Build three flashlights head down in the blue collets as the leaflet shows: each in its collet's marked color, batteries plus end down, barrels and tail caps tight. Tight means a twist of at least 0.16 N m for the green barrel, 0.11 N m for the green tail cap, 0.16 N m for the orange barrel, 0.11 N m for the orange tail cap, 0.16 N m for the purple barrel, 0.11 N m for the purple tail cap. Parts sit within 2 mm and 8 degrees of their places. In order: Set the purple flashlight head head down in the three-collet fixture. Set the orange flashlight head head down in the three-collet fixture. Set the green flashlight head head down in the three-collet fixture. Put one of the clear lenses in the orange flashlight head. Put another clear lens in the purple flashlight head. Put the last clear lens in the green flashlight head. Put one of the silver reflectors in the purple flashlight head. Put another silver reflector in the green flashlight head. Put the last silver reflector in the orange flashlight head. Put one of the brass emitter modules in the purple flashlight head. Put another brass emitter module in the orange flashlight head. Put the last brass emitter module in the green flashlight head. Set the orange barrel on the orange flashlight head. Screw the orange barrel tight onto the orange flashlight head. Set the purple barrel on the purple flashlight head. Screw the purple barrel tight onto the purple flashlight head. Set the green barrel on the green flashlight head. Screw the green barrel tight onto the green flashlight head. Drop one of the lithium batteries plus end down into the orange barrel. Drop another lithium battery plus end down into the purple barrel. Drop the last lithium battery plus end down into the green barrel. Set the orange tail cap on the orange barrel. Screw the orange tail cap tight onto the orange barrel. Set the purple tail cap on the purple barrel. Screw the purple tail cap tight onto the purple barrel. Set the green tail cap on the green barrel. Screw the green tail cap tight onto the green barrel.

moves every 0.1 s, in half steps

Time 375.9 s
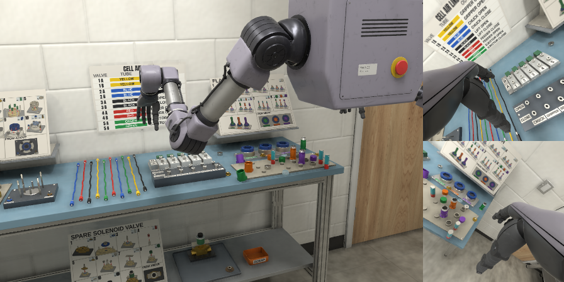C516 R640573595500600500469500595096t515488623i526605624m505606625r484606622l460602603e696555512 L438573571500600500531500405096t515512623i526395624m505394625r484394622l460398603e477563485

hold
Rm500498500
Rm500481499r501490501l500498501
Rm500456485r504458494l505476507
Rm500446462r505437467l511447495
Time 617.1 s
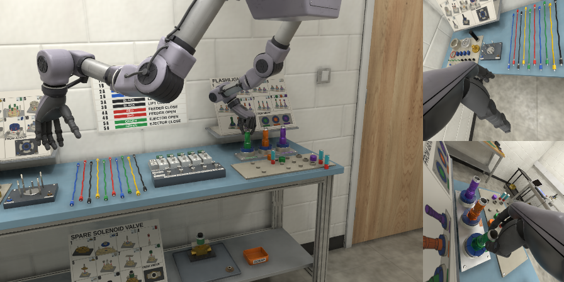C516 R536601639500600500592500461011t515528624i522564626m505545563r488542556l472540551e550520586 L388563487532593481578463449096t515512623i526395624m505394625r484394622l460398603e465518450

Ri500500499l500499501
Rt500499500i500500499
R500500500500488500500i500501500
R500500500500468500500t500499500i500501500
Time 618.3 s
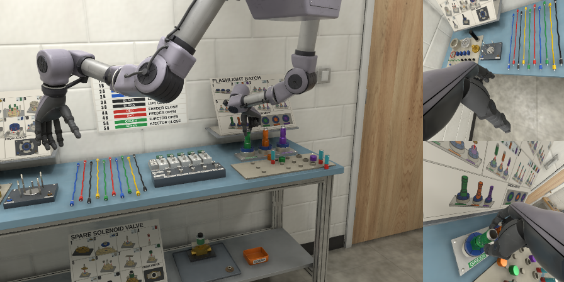C516 R537602639500600499556501583021t515522624i523571625m505543573r489540565l473538559e575533559 L388563487532593481578463449096t515512623i526395624m505394625r484394622l460398603e465518450

R501500504501388501500m500500501
R501500504503388503500
R500500506501386504500
R501500504501386504500
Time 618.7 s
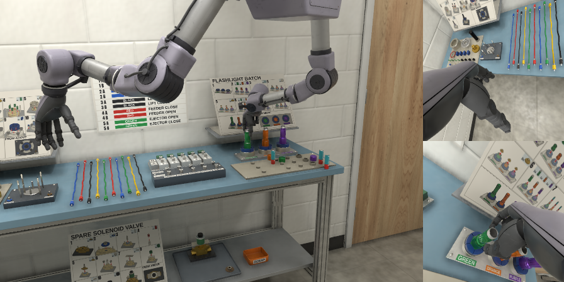C516 R537602639501600499471501596021t515522624i523571625m505543574r489540566l473538559e594533557 L388563487532593481578463449096t515512623i526395624m505394625r484394622l460398603e465518450

R500496506501392504500
R500496506500394503500
R497498506500396503500
R496498504500396503500
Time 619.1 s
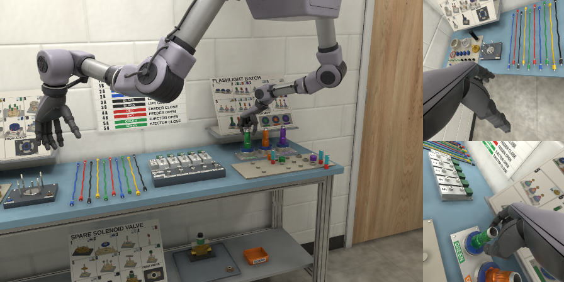C516 R537602640501600501414501551021t515522624i523571625m505543574r489540566l473538559e606528568 L388563487532593481578463449096t515512623i526395624m505394625r484394622l460398603e465518450

R494496503497396503500
R494496503497392503500
R494496503497390503500
R494496500497388503500
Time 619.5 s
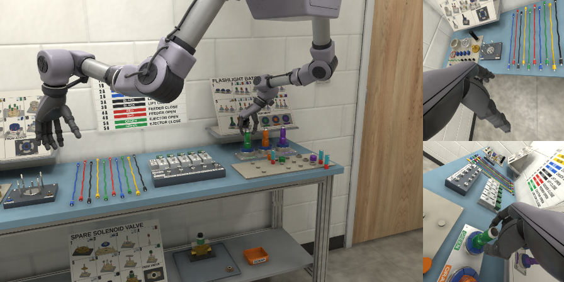C516 R537602640501600501403501477021t515522624i523571625m505543574r489540566l473538559e603523585 L388563487532593481578463449096t515512623i526395624m505394625r484394622l460398603e465518450

R494496500499386501500
R493496498499388501500
R493498496497386500500
R494496497497388500500
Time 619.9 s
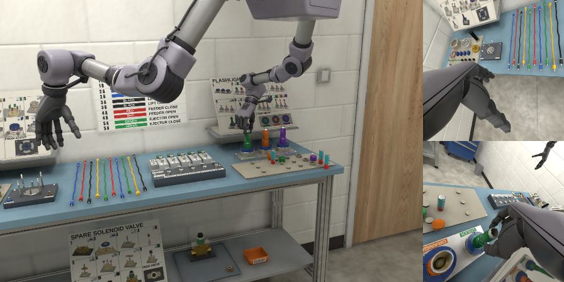C516 R536602640499600501447500415021t515522624i523571625m505543574r489540566l473538559e581520597 L388563487532593481578463449096t515512623i526395624m505394625r484394622l460398603e465518450

R496496496497390497500
R497496494499388496500
R495496494500396497500
R497496494499414499500
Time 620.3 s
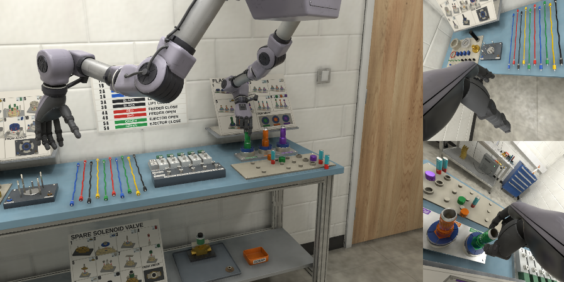C516 R535602640499600500511501401021t515522624i523571625m505543574r489540566l473538559e556513601 L388563487532593481578463449096t515512623i526395624m505394625r484394622l460398603e465518450

R502498496500440497500
R501498499500468497500
hold
hold
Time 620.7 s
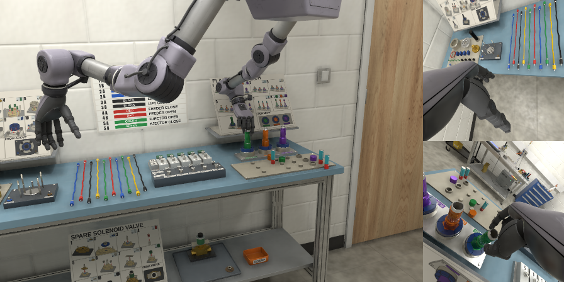C516 R535602639499600500538500407021t515522624i523571625m505543574r489540566l473538559e550511600 L388563487532593481578463449096t515512623i526395624m505394625r484394622l460398603e465518450

hold
Rt500502500i500498500
R500498500500502500500t500504500i500496500
Rt500504500i500496500
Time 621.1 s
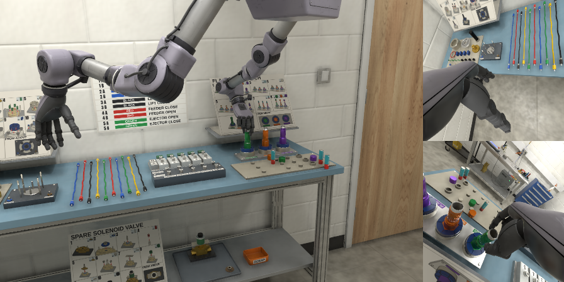C516 R535601639500600500537500407017t515524624i522568625m505543574r489540566l473538559e550511600 L388563487532593481578463449096t515512623i526395624m505394625r484394622l460398603e465518450

R501500499t500504500i500496500
Rt500503500i500496500
R500500500500504500500t500503500i500496500
R499500501500520500500t500499500i500499500
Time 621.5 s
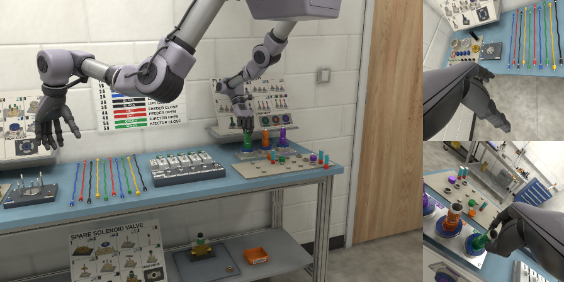C516 R535601639500600500535500406012t515527624i522565626m505543574r489540566l473538559e551511600 L388563487532593481578463449096t515512623i526395624m505394625r484394622l460398603e465518450

R499500501500542500500t500504499i500496499m500500499
R500502503500572500500t501508498i500492497m500500497r500500498l500500498
R501502504500594500500t501511498i499489497r500500497
R503500506500608500500t502510498m500500497r500500497l500500497
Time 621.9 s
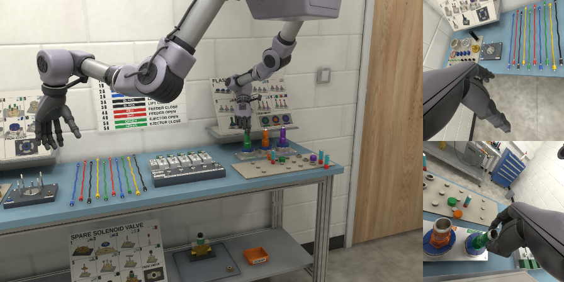C516 R535602640501600501482501402010t514528624i522564625m505543572r489540563l473538557e561515601 L388563487532593481578463449096t515512623i526395624m505394625r484394622l460398603e465518450

R503500503499612501500i499490497m500500497r500500497
R504502502499612501500m500500497r500500497l500500498
R504502502500612503500m500500497r500500497l500500498
R504502502500612503500m500500497r500501497l500500498
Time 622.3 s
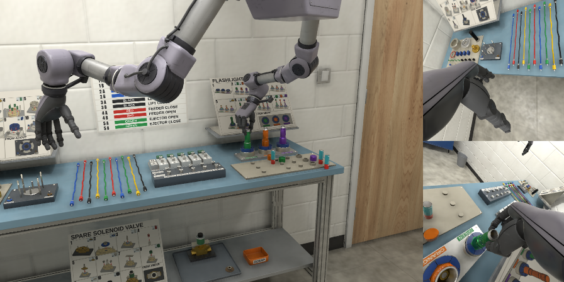C516 R536601640501600500418501443010t514528624i522564625m505543568r489540559l473538554e587521594 L388563487532593481578463449096t515512623i526395624m505394625r484394622l460398603e465518450

R507502502500614503500
R506502500500614503500m500500497r500501498l500501498
R506502500501612501500
R504502499501608501500
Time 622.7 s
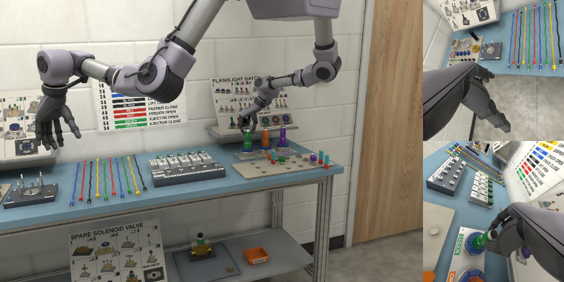C516 R536601641501600499402501518010t514528624i522564625m505543564r488542557l473538552e606524581 L388563487532593481578463449096t515512623i526395624m505394625r484394622l460398603e465518450

R504502499503604500500t503510498m500501498r500501499l500501499
R503502497503604500500
R503502494503604500500
R503502494503604500500
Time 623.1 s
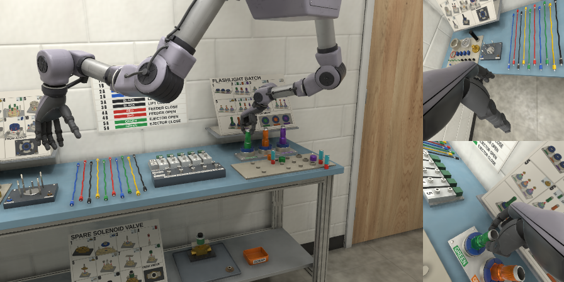C516 R537601640500600499439501579011t514528624i522564625m505544563r488543556l472539552e604529565 L388563487532593481578463449096t515512623i526395624m505394625r484394622l460398603e465518450

R502504496503608497500
R499504496503610497500
R497502494503614497500
R500502494500612497500
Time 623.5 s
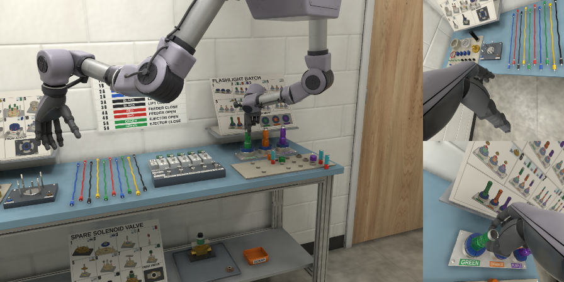C516 R537602639499600499501501600011t514528624i522564625m505544563r488543556l472539552e590533556 L388563487532593481578463449096t515512623i526395624m505394625r484394622l460398603e465518450

R500502494500614497500
R499502496500612497500
R497502494499612496500
R497500497499612496500t504510497m500501500l500501499
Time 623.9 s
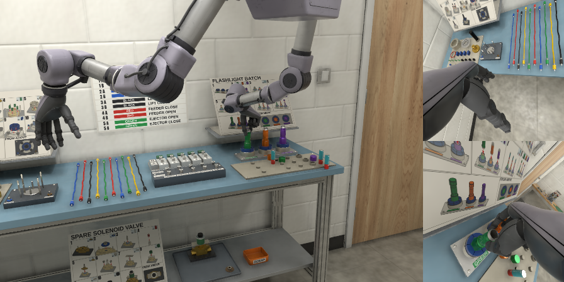C516 R537602639498600500579501562011t514528624i522563625m505544563r488543556l472539552e571532561 L388563487532593481578463449096t515512623i526395624m505394625r484394622l460398603e465518450

R497500497499614496500
R497500497499612496500
R496500498497612497500
R497500500497598497500
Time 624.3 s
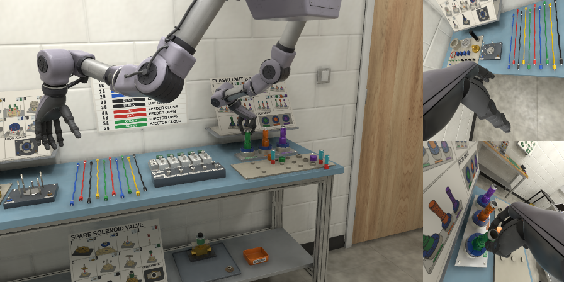C516 R536602639499600501599501488011t515528624i522564625m505545563r488543556l472540551e556526577 L388563487532593481578463449096t515512623i526395624m505394625r484394622l460398603e465518450

R499498499497576497500
R500498497499546499500
hold
R500500500t502509498i499492498
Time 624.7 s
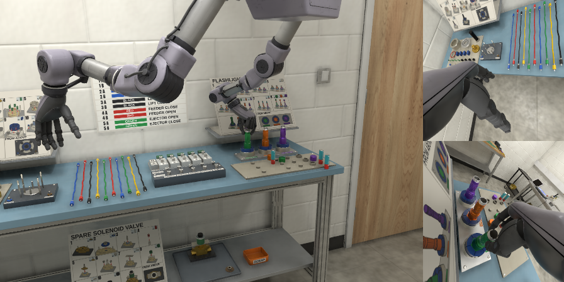C516 R536602638500600501592500461011t515528624i522564625m505545563r488543556l472540551e551520585 L388563487532593481578463449096t515512623i526395624m505394625r484394622l460398603e465518450

Rt502505499i499496499
Rt502504499i500497499m500499502r500500501l500499501
Rt501502500i500498500m500500501l500500501
Rt500501500i500499500m500500499r500500499l500501500
Rt499500500i500500499r500500499l500501499
R500500500500498500500t500499500i500500499m500500499
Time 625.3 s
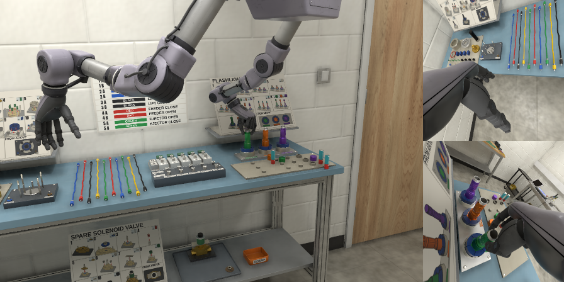C516 R536602638500600500592500462013t514527624i522565625m505545562r488543556l472541551e550520585 L388563487532593481578463449096t515512623i526395624m505394625r484394622l460398603e465518450

R500500500500486500500i500501500
R501500499500466500500t501498500i500502501
R501502499500438500500t500496499i500504500
R504502499500412500500t500497500m500500501r500500501l500499501
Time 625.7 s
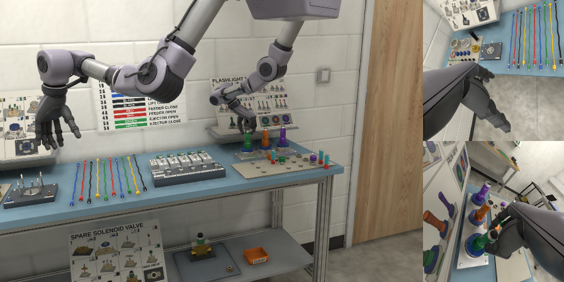C516 R536602639500600500600500491018t515524624i522568625m505545562r488543556l472541550e553523580 L388563487532593481578463449096t515512623i526395624m505394625r484394622l460398603e465518450

R504502499500396500500i500503500m500499506r500499505l501498505
R506502500500388500500r500497506l501497505
R504500502501388501500t500499500m500500506r500498507l501498505
R504500504501390501500i500501500m500500506r500499505l500499504
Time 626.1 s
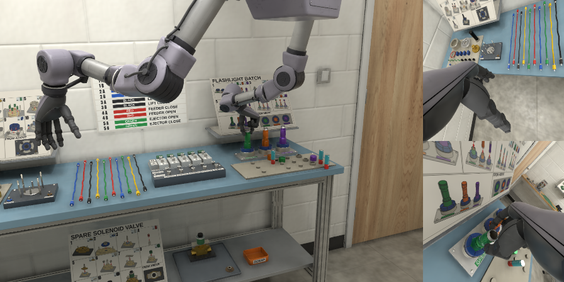C516 R537602639500600499577501564020t515522624i523570626m505544570r489540564l473537557e566531565 L388563487532593481578463449096t515512623i526395624m505394625r484394622l460398603e465518450

R503500503501388501500l500500503
R504500504503388503500m500499503
R501500504503388503500r500500501l500500501
R501500504503390503500m500500501
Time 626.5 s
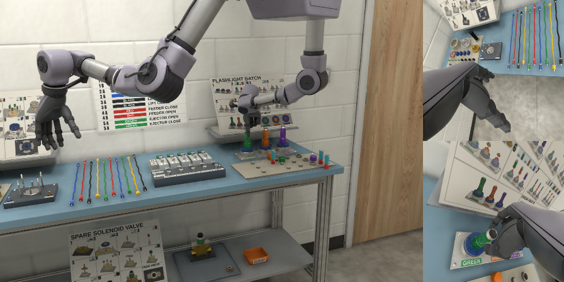C516 R537602639501600499509500600020t515522624i523571625m505543574r489540566l473537559e585533556 L388563487532593481578463449096t515512623i526395624m505394625r484394622l460398603e465518450

R500500506500388503500
R500498506500390503500
R498498507500392503500
R497498506500396503500
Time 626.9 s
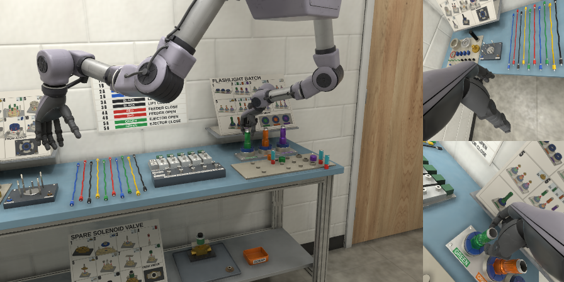C516 R537602640502600500445501583021t515522624i523571625m505544574r489540566l473537559e601531561 L388563487532593481578463449096t515512623i526395624m505394625r484394622l460398603e465518450

R497498506500398503500
R496496504498398504500
R494496503497398503500
R494498503497392503500
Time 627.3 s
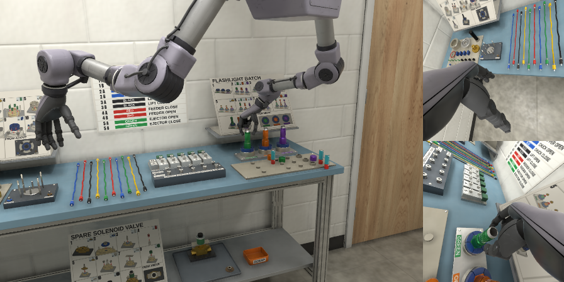C516 R537602641502600501401501517021t515522624i523571625m505544574r489540566l473537559e607526577 L388563487532593481578463449096t515512623i526395624m505394625r484394622l460398603e465518450

R493496501497392503500
R494496500497388503500
R494496500497386503500
R493496498496386501500
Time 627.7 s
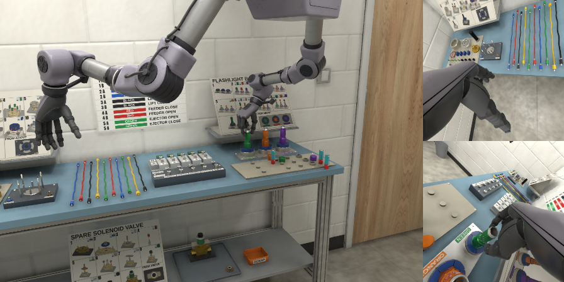C516 R536602641500600501413501451021t515522624i523571625m505544574r489540566l473537559e594522592 L388563487532593481578463449096t515512623i526395624m505394625r484394622l460398603e465518450

R493496496497388500500
R495496494499386499500
R497498494499386499500
R497498494497388497500
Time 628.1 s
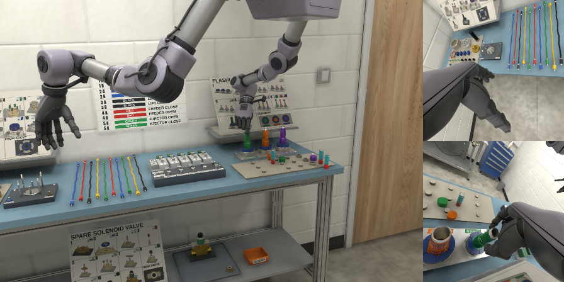C516 R536602640499600501483500401021t515522624i523571625m505544574r489540566l473537559e567517600 L388563487532593481578463449096t515512623i526395624m505394625r484394622l460398603e465518451

R497496494497396497500
R497494494500414497500
R502496496500438497500
R500498497500468497500
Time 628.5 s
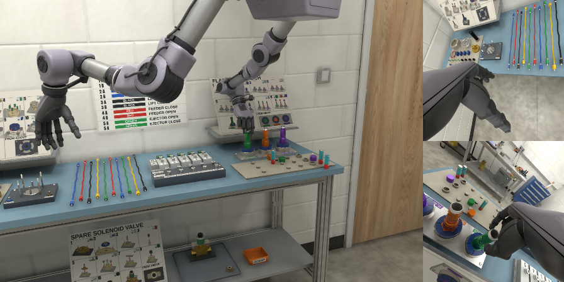C516 R536602639499600500536500407021t515522624i523571625m505544574r489540566l473537559e550510601 L388563487532593481578463449096t515512623i526395624m505394625r484394622l460398603e465518451

hold
hold
hold
R501500499t500501500i500498500
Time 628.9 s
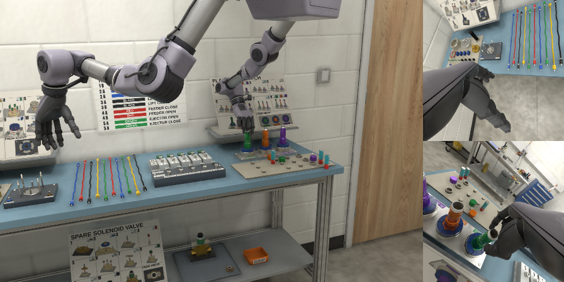C516 R535602639500600500538500407021t515522624i523571625m505544574r489540566l473537559e549510601 L388563487532593481578463449096t515512623i526395624m505394625r484394622l460398603e465518450

R501500499500502500500t500504500i499496500
Ri499496500
Rt500503500i499495500
Rt500503500i499495500
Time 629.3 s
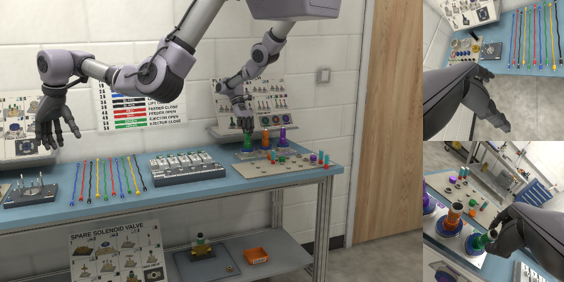C516 R535602639500600500537500407015t515526624i522566626m505544574r489540566l473537559e549510600 L388563487532593481578463449096t515512623i526395624m505394625r484394622l460398603e465518450

R501500499500504500500i499495500
R500500500500520500500t500503501i500500499
R500500503500542500500t501502500i500496499
R498500504500570500500t501507498i499492497m500500498r500500498l500501498
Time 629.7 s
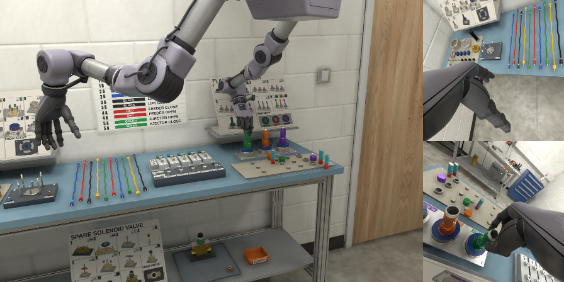C516 R535602639500600500518500402012t515527625i522564625m505544574r489540566l473537559e552511601 L388563487532593481578463449096t515512623i526395624m505394625r484394622l460398603e465518450

R500500503500592500500t501510497i499488497m500500497r500500497l500500497
R503502503500606500500m500500497r500500497
R503500506500610500500t503510497i499489497m500500497r500500497l500500498
R503500506500612503500m500500497r500500497l500500498
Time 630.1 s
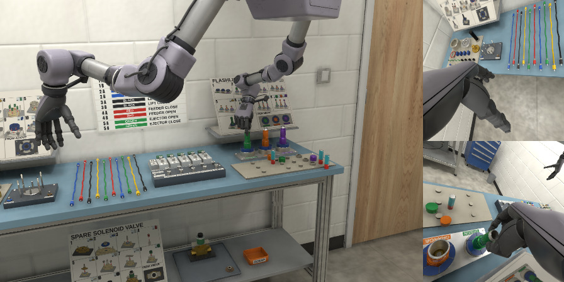C516 R535602640502600500447501415011t513528624i522563625m505544570r489540562l473538556e573518599 L388563487532593481578463449096t515512623i526395624m505394625r484394622l460398603e465518450

R504500504500612503500t504510498m500500497r500500497l500500498
R504500502500610503500m500500497r500500497l500500498
R504502502501610501500
R506502500501610501500m500500497r500501498l500501498
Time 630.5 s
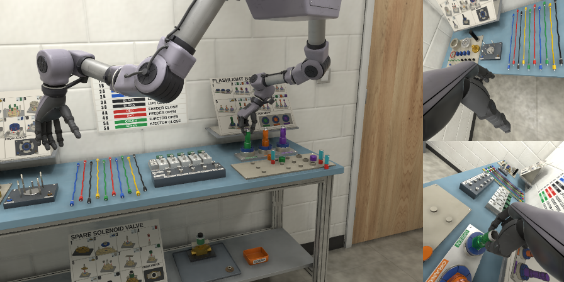C516 R536602640502600499403502476011t514527624i522563625m505544566r489540558l473538553e598523589 L388563487532593481578463449096t515512623i526395624m505394625r484394622l460398603e465518450

R506502500501612501500
R506502500503610503500m500500497r500501498
R504502499504608502500m500501498r500501499l500501499
R506502497503604500500
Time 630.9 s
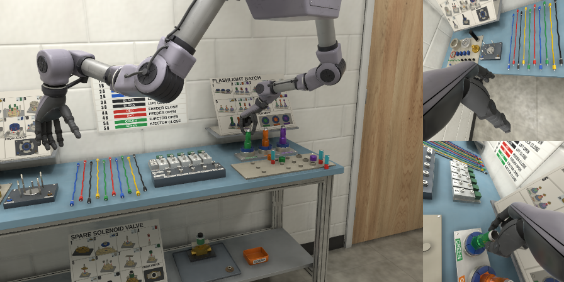C516 R537602640500600499413501550011t514527624i522563625m505544563r488542557l473539552e607526574 L388563487532593481578463449096t515512623i526395624m505394625r484394622l460398603e465518450

R504502496501604499500r500502499l500501499
R502502496503604497500
R500502494503606497500
R500502494503610497500
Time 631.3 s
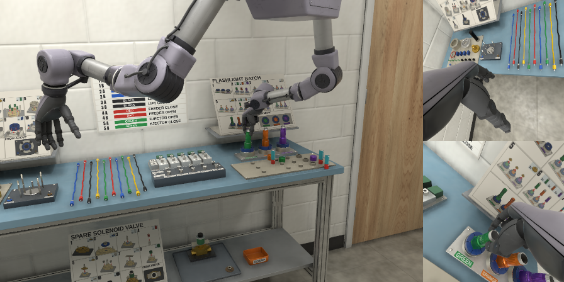C516 R537602640499600498469501595011t514527624i522562625m505545563r488543556l472540551e599531559 L388563487532593481578463449096t515512623i526395624m505394625r484394622l460398603e465518450

R500502494503612497500
R499502496503610497500
R499502496500608497500
R499502496500592497500
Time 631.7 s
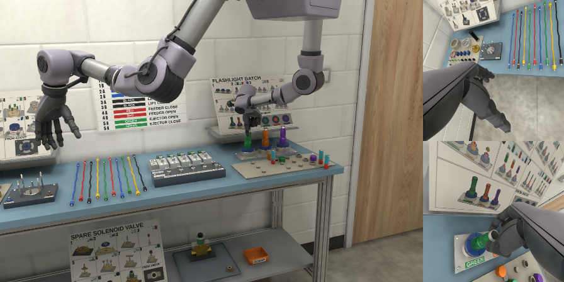C516 R537602639498600500543501590011t514527624i522562625m505545563r488543556l472540551e582533557 L388563487532593481578463449096t515512623i526395624m505394625r484394622l460398603e465518450

R499500496502570496500
R499500496500544497500
hold
R501502499499504499500
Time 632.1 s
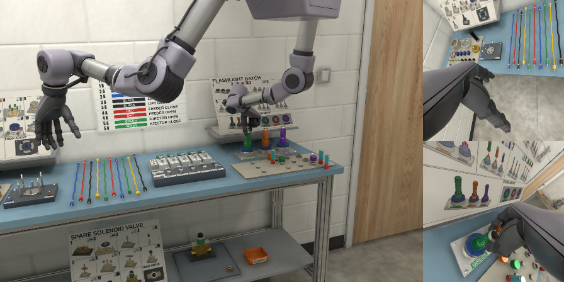C516 R537602639499600500565500576011t514527624i522562625m505545563r488543556l472540551e573533560 L388563487532593481578463449096t515512623i526395624m505394625r484394622l460398603e465518450

hold
Rt503512497
Rt504522493i498480492m500500501r500499501l500500501
R500500500499502499500t506533486i498469484
R500500500499506499500t506535485i497468483
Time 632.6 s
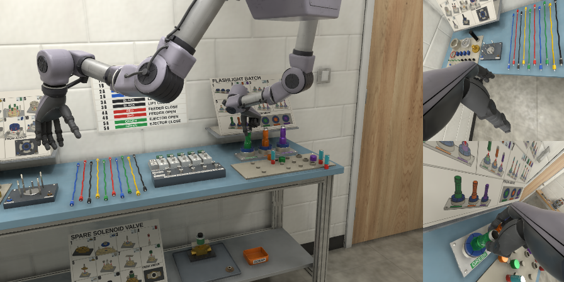C516 R537602639500600500566500575010t514529624i522562625m505545564r488543556l472540552e573533560 L388563487532593481578463449096t515512623i526395624m505394625r484394622l460398603e465518450

R500500500500512500500t507535485i497467483m500500499l500500499
R500500497500522500500r500500499
R500500497500532500500l500501499
R497500497500538500500
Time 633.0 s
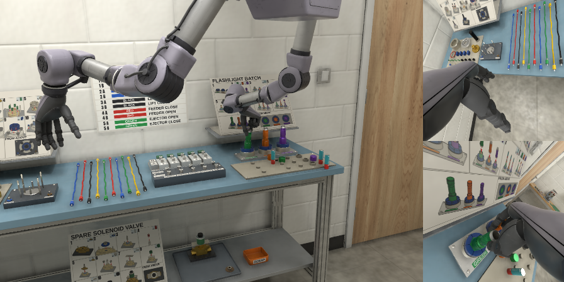C516 R537602638500600500574500567009t511529623i522562625m505545563r488542556l472540551e570532562 L388563487532593481578463449096t515512623i526395624m505394625r484394622l460398603e465518450

R497502497500540500500
R499500499499540499500
R499500499499538499500t511535485r500501500
R499500499499538499500
